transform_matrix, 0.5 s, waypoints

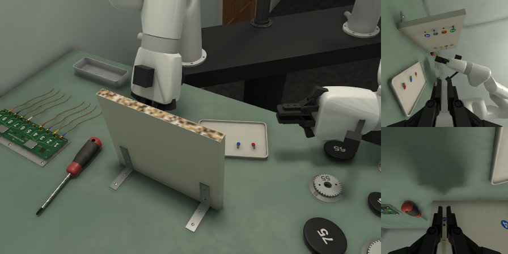R 497 -492 882, 34 -30 -89, 67 75 0, 7. L 594 -218 917, -21 -98 0, -17 4 98, 10. Camera 997 -475 1339, -70 10 -71, 20 98 -6
right matrix: -0.663 0.667 0.340 0.497 0.596 0.745 -0.299 -0.492 -0.453 0.005 -0.892 0.882; gripper: 0.007
left matrix: 0.962 -0.171 -0.211 0.594 -0.207 0.040 -0.977 -0.218 0.176 0.984 0.003 0.917; gripper: 0.010

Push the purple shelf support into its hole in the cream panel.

right matrix: -0.661 0.667 0.343 0.502 0.595 0.745 -0.302 -0.498 -0.457 0.004 -0.890 0.882; gripper: 0.000
left matrix: 0.962 -0.172 -0.213 0.594 -0.210 0.035 -0.977 -0.217 0.175 0.985 -0.002 0.917
